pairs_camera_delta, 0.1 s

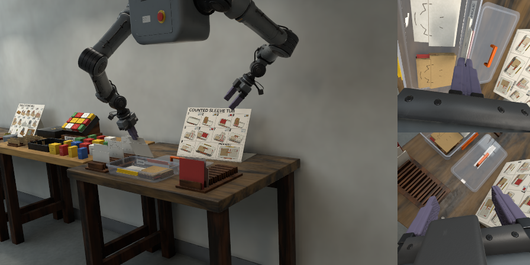R 150 -147 2060, -61 73 29, -17 -48 86, 94. L -321 23 2147, 33 81 48, 55 -58 60, 0. Base. Camera 1398, -6 -98 -19

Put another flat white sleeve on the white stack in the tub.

R: position x=+0 y=+0 z=+0 | L: position x=-38 y=+19 z=+6 rotation rx=+9.4 ry=+0.8 rz=-7.5 | base forward=+0 left=+0 turn_left=+0.0
